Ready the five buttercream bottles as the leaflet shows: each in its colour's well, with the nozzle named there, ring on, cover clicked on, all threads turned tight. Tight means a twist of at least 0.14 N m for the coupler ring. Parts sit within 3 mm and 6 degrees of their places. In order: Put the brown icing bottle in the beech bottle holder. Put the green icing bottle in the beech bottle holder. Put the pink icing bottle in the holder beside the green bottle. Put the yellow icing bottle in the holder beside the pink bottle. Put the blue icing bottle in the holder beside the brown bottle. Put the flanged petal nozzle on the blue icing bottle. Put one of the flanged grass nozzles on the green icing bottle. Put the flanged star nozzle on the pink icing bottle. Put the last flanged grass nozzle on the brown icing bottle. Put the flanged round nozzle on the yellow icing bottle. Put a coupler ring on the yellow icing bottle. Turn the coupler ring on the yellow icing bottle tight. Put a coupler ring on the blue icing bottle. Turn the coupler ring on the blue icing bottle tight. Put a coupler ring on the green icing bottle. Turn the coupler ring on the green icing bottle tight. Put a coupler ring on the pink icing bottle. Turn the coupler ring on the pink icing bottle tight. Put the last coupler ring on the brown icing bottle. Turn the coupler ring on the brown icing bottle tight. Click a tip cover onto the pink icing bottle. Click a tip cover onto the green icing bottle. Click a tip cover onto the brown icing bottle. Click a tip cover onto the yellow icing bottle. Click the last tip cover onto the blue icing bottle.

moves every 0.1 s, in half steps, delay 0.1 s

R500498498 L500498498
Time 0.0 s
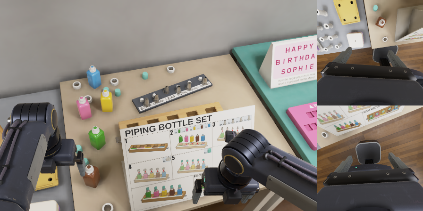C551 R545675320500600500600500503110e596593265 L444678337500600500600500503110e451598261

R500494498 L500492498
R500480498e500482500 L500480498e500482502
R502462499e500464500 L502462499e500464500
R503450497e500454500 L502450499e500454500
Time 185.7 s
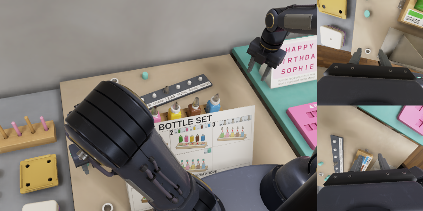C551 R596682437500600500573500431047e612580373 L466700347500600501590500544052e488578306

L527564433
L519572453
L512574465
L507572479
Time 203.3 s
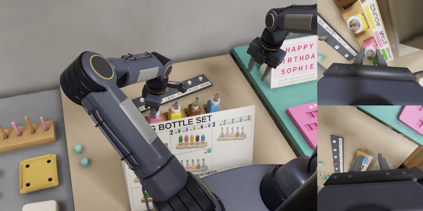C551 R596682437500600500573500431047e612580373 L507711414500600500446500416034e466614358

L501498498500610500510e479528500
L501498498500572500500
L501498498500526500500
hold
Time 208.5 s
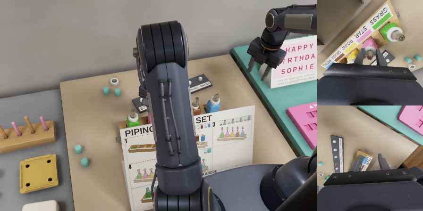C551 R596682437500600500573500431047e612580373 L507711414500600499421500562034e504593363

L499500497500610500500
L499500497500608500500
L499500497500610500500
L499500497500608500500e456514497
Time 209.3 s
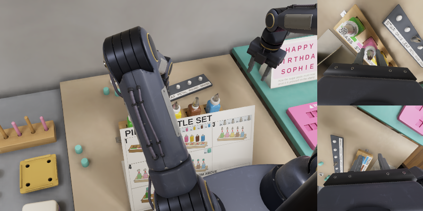C551 R596682437500600500573500431047e612580373 L507711413500600500559500580034e489597361

L498500499500610500500
L498500499500610500500
L498500499500606500500e466522500
L500500500500606500500
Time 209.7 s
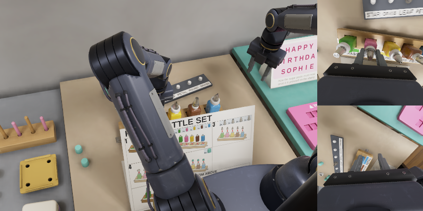C551 R596682437500600500573500431047e612580373 L506711414500600500599500516034e482601360

L500500500501610503500
L501500498502608501500
L500500500502608501500
L500500500500608500500e471524498
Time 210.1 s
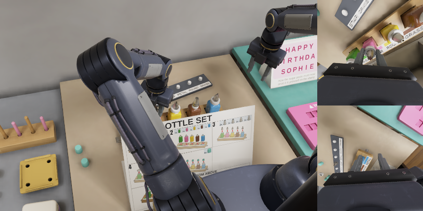C551 R596682437500600500573500432047e612580373 L506711414500600500576500435034e476604359

L500500500502608501500
L500500500502610501500
L501500498502610501500
L501500498502606501500e475526500
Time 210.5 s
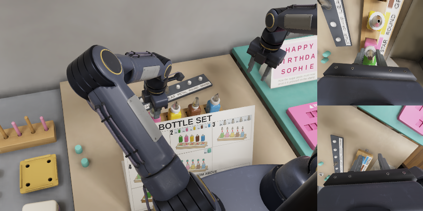C551 R596682437500600500573500431047e612580373 L506712414500600500518500402034e471609359

L501500498502608501500
L501500498500606500500
L501500498500604500500
L501500498500582500500
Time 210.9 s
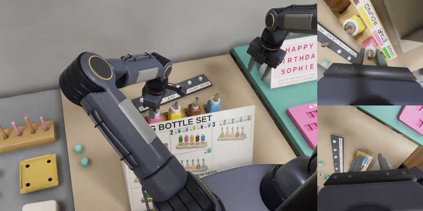C551 R596682437500600500573500431047e612580373 L506712414500600500447500415034e467613359

L501500498500556500500
L503500499500528500500
L503500499500512500500
hold
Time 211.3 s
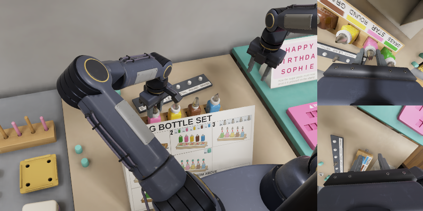C551 R596682437500600500573500431047e612580373 L506712414500600500427500432035e466615359

hold
L501500498500502500513
hold
hold
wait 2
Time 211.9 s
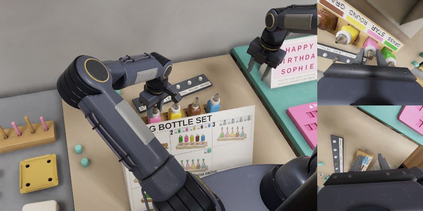C551 R596682437500600500573500431047e612580373 L506712414500600499426500432047e466615359

L501498498
hold
hold
L501472498502500501505e497494489
L500444500501498498500
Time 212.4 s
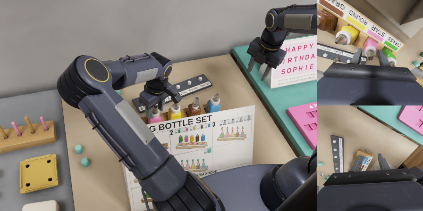C551 R596682437500600500573500431047e612580373 L507710414500600500426500433047e465615358

L496424503501492498500
L492424511496480498500
L480448528494456494500
L468478546492432489500
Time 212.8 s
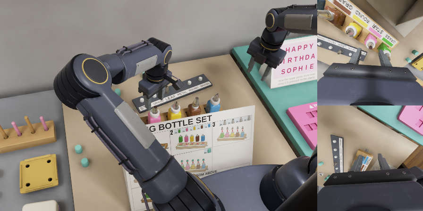C551 R596682437500600500573500431047e612580373 L504696418504600498443500418052e467609354

L461506556493418487500
L460518560494414485500
L459526562497410485500
L458530564500408484500e489540521
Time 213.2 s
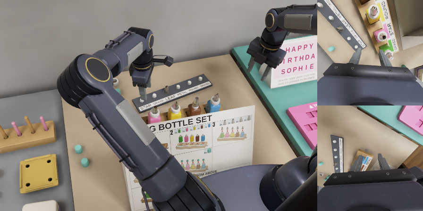C551 R596682437500600500573500431047e612580373 L495700431515599500502500400052e466615359

L458532566504410484500e486540517
L456534569506408485500
L456534569509408487500
L455532571511408488500
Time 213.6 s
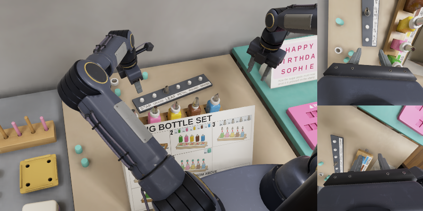C551 R596682437500600500573500432047e612580373 L487706444521597514556500417052e464622362

L452532572513408489500
L450532571516408491500
L451530569517410493500
L450530566518412496500
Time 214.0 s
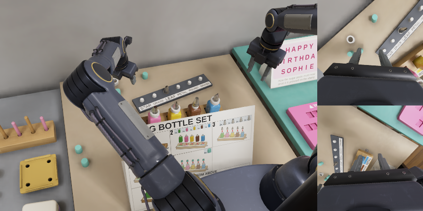C551 R596682437500600500573500431047e612580373 L476713458511593535595500469052e467625367

L451530562516418500500
L453530557515422501500
L456532551514426503500e565526556
L459536546513432505500e566538554
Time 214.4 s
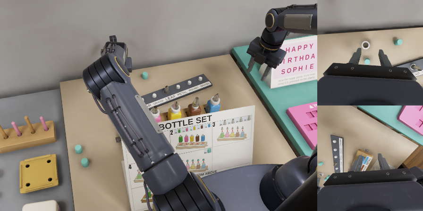C551 R596682437500600500573500431047e612580373 L466720471489589544597500526052e478628377

L475536530509456505500e546542541
L491536513505480503500
L497524501
hold
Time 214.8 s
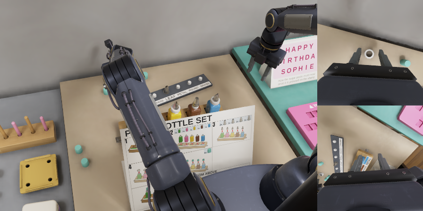C551 R596682437500600500573500431047e612580373 L462728475478587545589500545052e484635383

hold
L502498496499500502500
L501498498
hold
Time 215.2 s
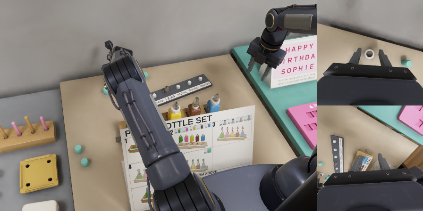C551 R596682437500600500573500431047e612580373 L462728475477587544589500545052e485635383

hold
hold
L501514494
L502528492503502499500
L502534492
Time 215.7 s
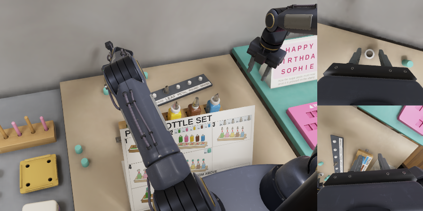C551 R596682437500600500573500431047e612580373 L463732474478586545590500544052e484636383

L502528496
L503516499
hold
hold
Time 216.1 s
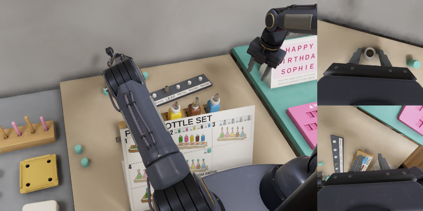C551 R596682437500600500573500431047e612580373 L463735474478586545590500544052e484639384

L501496498500500500460
L501498498500500500460
L499498497500500500460
hold
hold
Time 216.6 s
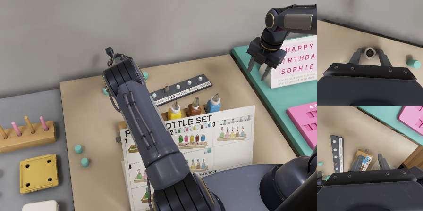C551 R596682437500600500573500431047e612580373 L462735474478586545590500544041e484638384

L502498496500500500460
hold
hold
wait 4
L507472495500502500500
